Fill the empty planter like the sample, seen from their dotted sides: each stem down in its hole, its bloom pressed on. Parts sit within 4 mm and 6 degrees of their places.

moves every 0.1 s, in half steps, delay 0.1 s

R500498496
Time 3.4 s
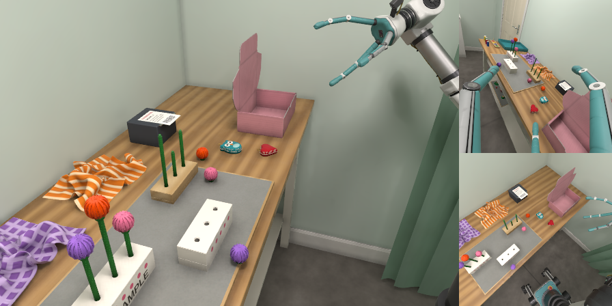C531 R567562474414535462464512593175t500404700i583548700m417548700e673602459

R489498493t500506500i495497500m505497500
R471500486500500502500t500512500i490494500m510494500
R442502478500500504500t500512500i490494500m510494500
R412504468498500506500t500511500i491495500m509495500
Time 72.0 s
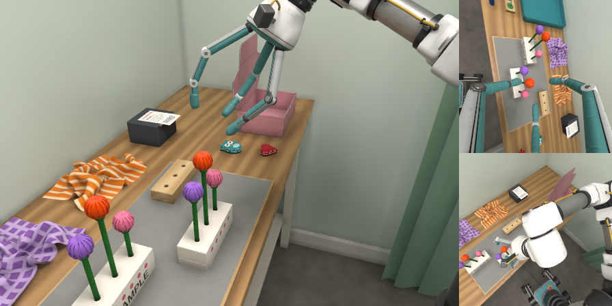C531 R493560383446584495450473582069t500459699i536520700m465521699e565516466

done
